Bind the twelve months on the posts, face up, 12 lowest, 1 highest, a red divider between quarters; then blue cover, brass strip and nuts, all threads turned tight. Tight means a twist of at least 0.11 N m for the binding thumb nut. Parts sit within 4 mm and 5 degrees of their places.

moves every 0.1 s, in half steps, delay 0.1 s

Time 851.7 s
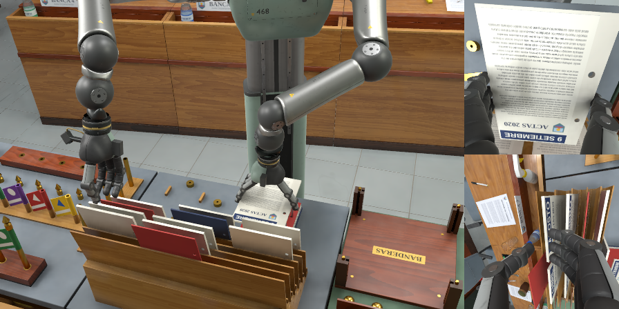C539 R414701464490596473533529590022t500479645i523519646m500519646r477519647e413615556 L512766521497600502594504466126t500582641i523419642m500419643r477419643e579668541

R504544509 L503498503500500500500
R505532507498500501500
R504518505
hold
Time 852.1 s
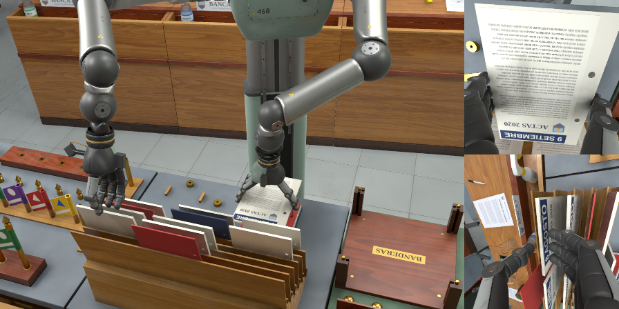C539 R414710465490596472532530590022t500479645i523519646m500519646r477519647e411621556 L512766521497600503594504466126t500582641i523419642m500419643r477419643e578667541

hold
Lt500484507i500511505m500512505
hold
hold
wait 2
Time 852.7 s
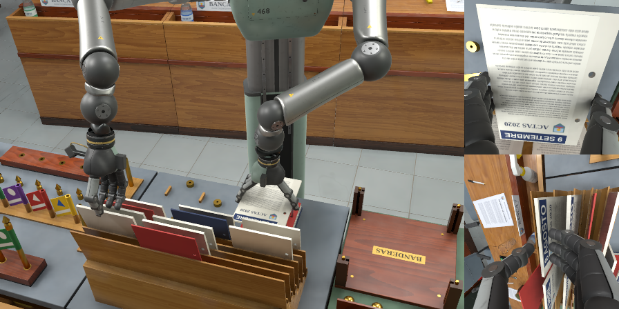C539 R414711465490595472532530590022t500479645i523519646m500519646r477519647e411621556 L512766521497600503594504466126t500583640i523420643m500420643r477420643e578667541

hold
R504496505
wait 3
R502500504 L503498503
R502502504 L503502503
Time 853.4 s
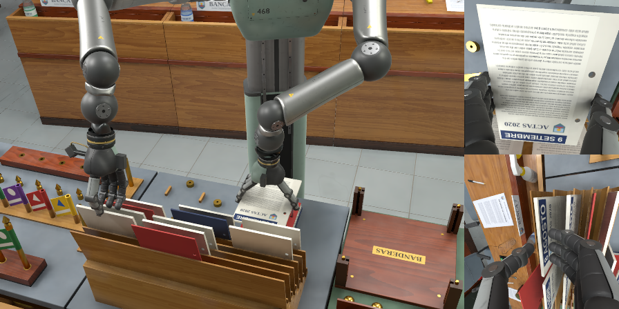C539 R414710465490595472532530590022t500479645i523519646m500519646r477519647e411621556 L512766521497600503594504466126t500583640i523420643m500420643r477420643e578667541

R502506504 L503506503500498500500
R503508503 L503508501
R502508504 L501508502
R502508504 L502508504
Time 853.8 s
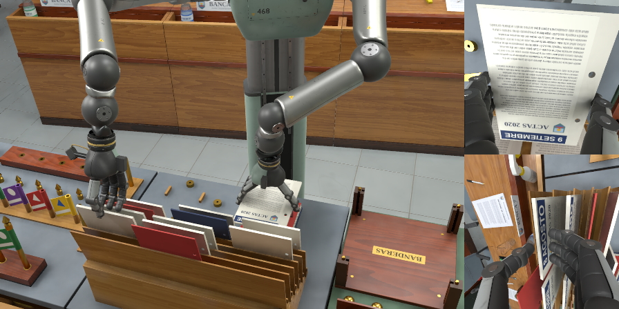C539 R414712465490595472532530590022t500479645i523519646m500519646r477519647e410622556 L512768521497600503594504466126t500583640i523420643m500420643r477420643e578668541

R502508504 L502508504
R502508504 L501510502
R501508502 L501508502
R501508502 L502504504
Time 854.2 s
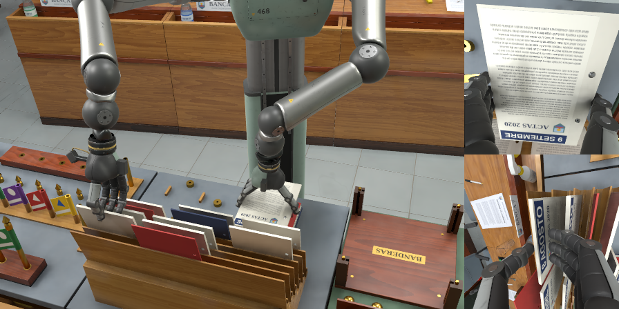C539 R414715465490595472532530590022t500479645i523519646m500519646r477519647e410623556 L512771521497600503594504466126t500583640i523420643m500420643r477420643e577670542

R503508503 L503502503
hold
hold
hold
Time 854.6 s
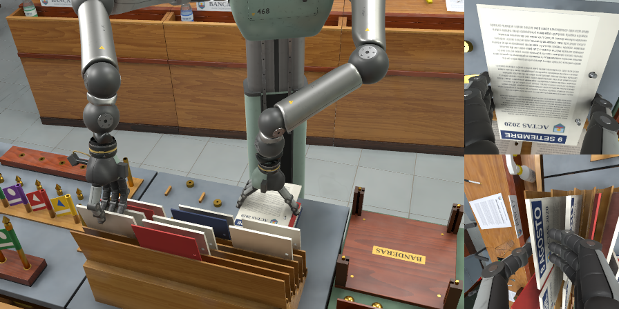C539 R414717465490595472532530590022t500479645i523519646m500519646r477519647e411624556 L512772521497600503594504466126t500583640i523420643m500420643r477420643e577670542

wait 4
R502498504t500503500i500498500m500498500r500497500 L502508504t500482508i500509504m500510504r500507503
Rt500505500i500496500m500496500r500495500 L502522504
L502544504
Rt500505500i500496500m500496500r500495500 L501560502
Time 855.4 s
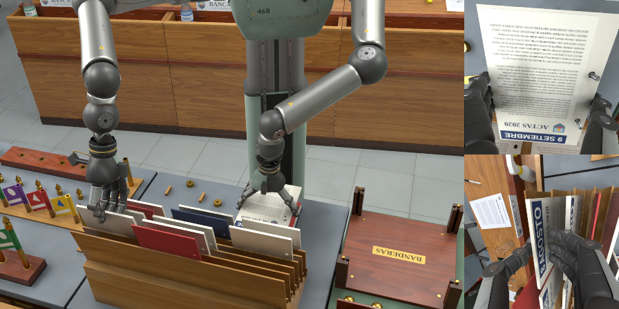C539 R414717465490595472532530590017t500482645i523517646m500517646r477516647e410624556 L512775521497600503594504466126t500583640i523419643m500420643r477420643e576673543

Rt500505500i500496500m500496500r500495500 L501554502
Rt500505500i500496500m500496500r500495500 L502536504498500501500t500487505i500507503m500508503r500505502
Rt500505500i500496500m500496500r500495500 L503520503t500496502i500502501m500503501r500502501
Rt500499500i500496500m500496500r500499500 L502512504t500501500i500499500m500499500r500499500
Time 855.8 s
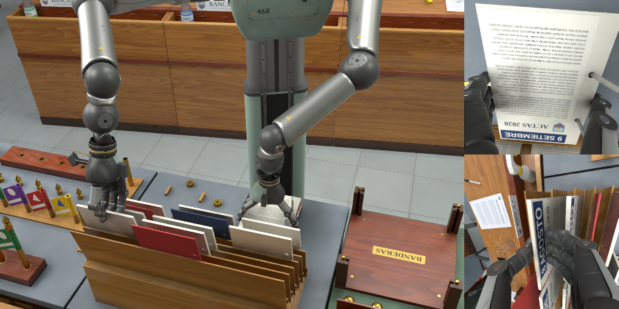C539 R414717465490595472532530590009t500486645i523513646m500513646r477512647e410624556 L512785521497600502594503466126t500583640i523419643m500419643r477419643e573677546

Ri500496500m500496500 L501504502t500501500m500499500r500499500
Rt500502499i500501500m500501500r500498499 Li500499499m500499499r500499499
Rt500510496i500498499m500498499r500494498 Lt500500499i500499499m500499499r500499499
Rt500517493i500495498m500495498r500491497 L503492501499502503500t500502498i500497498m500497498r500497498
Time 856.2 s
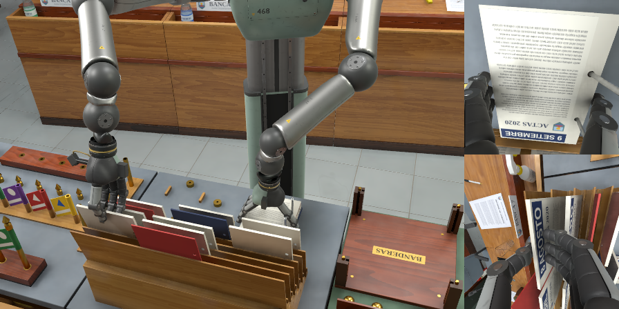C539 R414717465490595472532530590008t500485645i523511647m500511647r477511647e410624556 L512787521497600502594503466126t500586639i523418642m500418642r477418642e572678546

R502490506t500520491i500492497m500492497r500489496 L502472504491506508500t500506495i500493495m500493495r500493495
R503478507500502500500i500491496m500492496 L501448506483510516500t500509493i500492494m500492494r500492494
R508448514502502499500t500517492m500491496r500488495 L499420507473514524500t500506496e603484486
R511420521506500498500t500516492 L497400508465518530500m500496497e617482494
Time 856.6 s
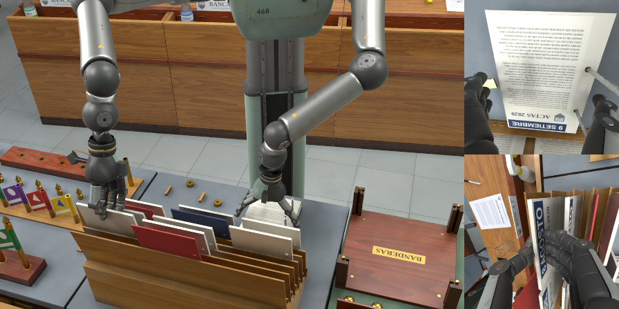C539 R414714466490596473533529590004t500489644i523510646m500510646r477511647e410622557 L511780521489599494592508461126t500591635i523412638m500412638r477412638e587675544

R513392529507500497500 L496386510460520534500e619472499
R511378537508500499500 L494384511461522536500e612468507
R511372537508500499500 L493386509461524536500e607470515
R513376536510502498500e529428507 L493388509461524536500e602476526
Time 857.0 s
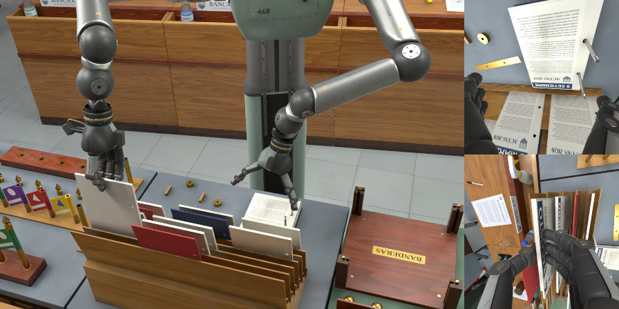C539 R416694471492597477533524591002t500491644i523510646m500510646r477510647e410614560 L510758522466590473583515446126t500593634i523409636m500409636r477409636e607670544

R524386542512506497500e539416510 L492384508459522537500e599482534
R543404549511510495500t500513494i500491496e540420513 L494386507459522537500e589490540
R568446558512518493500e532440514 L494388507459522537500e580498544
R589488562511526491500e521466508 L494390507460524539500e567506545
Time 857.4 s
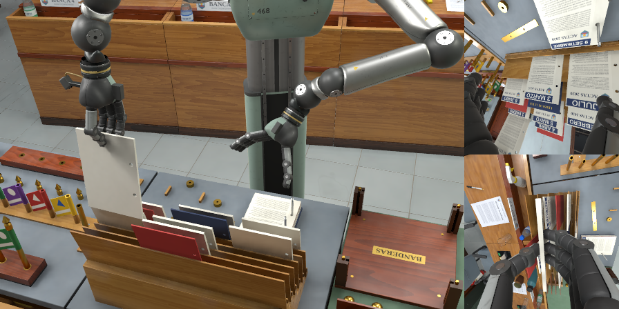C539 R422671479494599485537516591001t500492643i523510646m500510646r477510647e415598564 L507734523439567458568517429126t500593634i523409636m500409636r477409636e627666550

R601516563511532491500e515478504 L492404506460524539500e554518544
R605528562511532491500e509492496 L490426502459522537500e537530541
R607534563512532488500t500512495m500491496r500488494e504506490 L490456502461520536500e517540534
R607536563512534488500e503512486 L494484501462518534500
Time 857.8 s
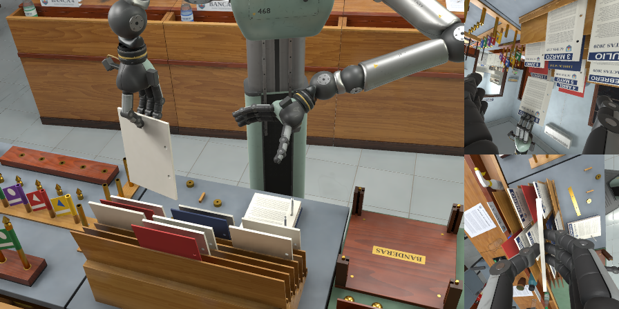C539 R443672492498600493557506582001t500492643i523510646m500510646r477510647e418592566 L505713524418536455551510415126t500593634i523409636m500409636r477409636e639669559

R607534563511534489500e511502489 L496498502473514523500
R608532565511532489500e513502486 L499500503484508513500
R611532566511532489500e511514480 L500500504492504508500
R607532563510532487500e511522474
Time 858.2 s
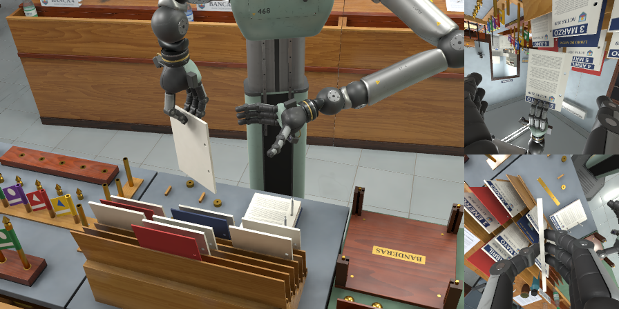C539 R466680505505600501575495566001t500491643i523510646m500510646r477509646e419593564 L503710524409512460541501409126t500593634i523409636m500409636r477409636e640675563

R599532558510530487500e512522473
R587526550509526490500
R559518536506518493500
R533508521504510494500
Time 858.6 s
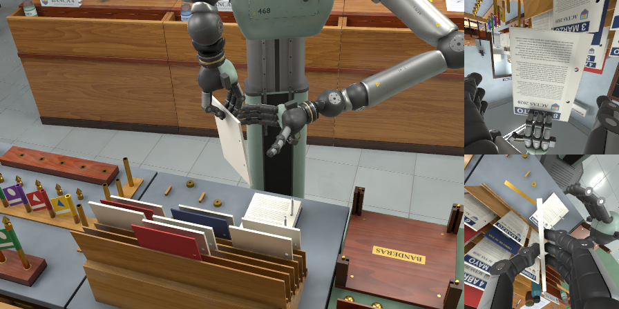C539 R489687518513599507588485545001t500491643i523510646m500510646r477509646e422597558 L503710525409511460540500408126t500593634i523409636m500409636r477409636e639676563

R512500508
hold
hold
R501498502t500511495i500490495m500491496
